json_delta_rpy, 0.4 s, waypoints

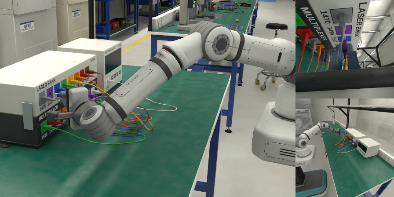R 672 442 144, 82 -57 1, 0 2 100, 9. Base. Camera 13 1368 521, 38 -87 -32, -91 -40 3

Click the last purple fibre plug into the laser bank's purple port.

{"arm": {"position": {"x": 14.4, "y": -0.1, "z": -0.2}, "rotation": {"roll": 0.6, "pitch": 0.2, "yaw": -0.4}, "grip": 0.00}, "base": {"forward": 0.1, "left": 0.0, "turn_left": 0.0}}
